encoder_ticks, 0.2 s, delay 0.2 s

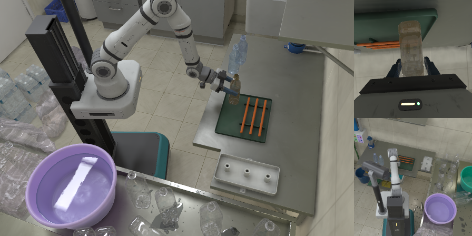R joints -8 43 126 21 -55 -4, 662 18 861, 89 -17 -43, 19 98 0, 60. Torso joints 478. Camera 526 -988 1892, -10 62 -78, 99 7 -8
1958,2539,3483,2287,1426,2000,60,478

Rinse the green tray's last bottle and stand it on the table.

1966,2564,3455,2279,1433,2000,53,478
